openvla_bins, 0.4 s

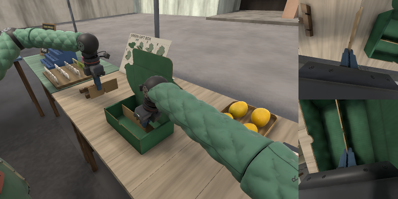R -17 101 697, -19 64 74, 76 -38 52, 2. L -247 -60 822, 5 84 54, 65 38 -66, 2. Base. Camera 513, -5 -84 -53

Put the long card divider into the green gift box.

129 133 131 128 128 128 0 128 128 128 128 128 128 1 128 128 128
